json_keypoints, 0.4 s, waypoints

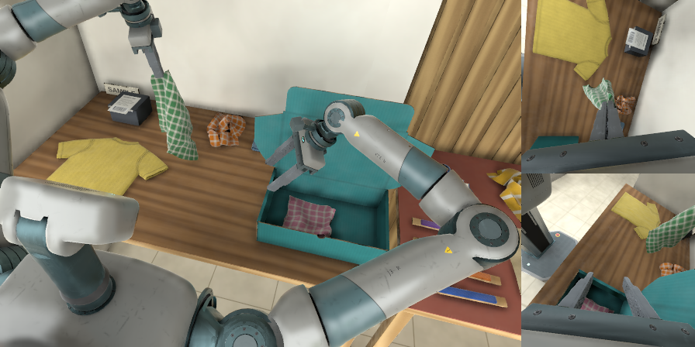R 520 -184 195, -1 57 -82, 94 30 19, 70. L 687 194 341, 26 0 -97, 91 35 24, 1. Base. Camera -126 -287 840, 70 15 -70, 24 -97 3
{"right": {"points": [520.8, -251.9, 293.5, 477.5, -197.0, 186.1, 561.6, -170.4, 203.3]}, "left": {"points": [656.4, 194.1, 457.5, 696.8, 197.4, 344.0, 677.3, 189.9, 338.9]}, "base": [0.0, 0.0, 0.000]}

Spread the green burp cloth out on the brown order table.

{"right": {"points": [522.3, -243.3, 285.1, 476.2, -170.6, 190.1, 563.8, -154.6, 202.4]}, "left": {"points": [620.3, 168.1, 488.8, 660.4, 169.5, 375.2, 641.5, 165.0, 370.3]}, "base": [0.0, 0.1, 0.000]}
